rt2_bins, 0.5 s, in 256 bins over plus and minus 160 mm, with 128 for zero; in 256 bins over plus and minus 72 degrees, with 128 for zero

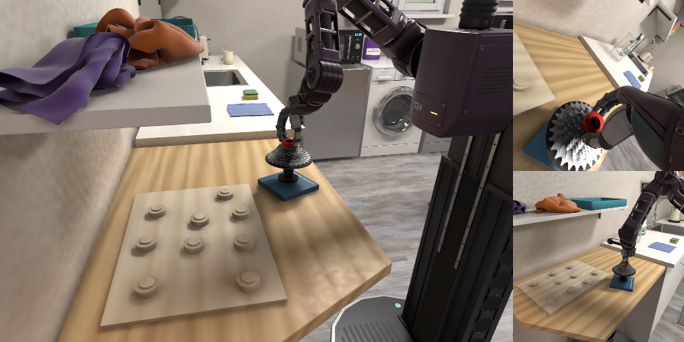R 423 -99 1019, 1 -2 -100, 36 -93 2, 38, tips 13 13 104, 20 64 106, 5 64 105, -8 36 47, -18 35 43. Base. Camera 643 704 1335, -15 -89 -44, -99 17 0

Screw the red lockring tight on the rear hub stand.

0 128 129 128 128 128 226 108 128 126 128 128 130 127 128 129 128 128 127 132 128 126 132 128 128 128
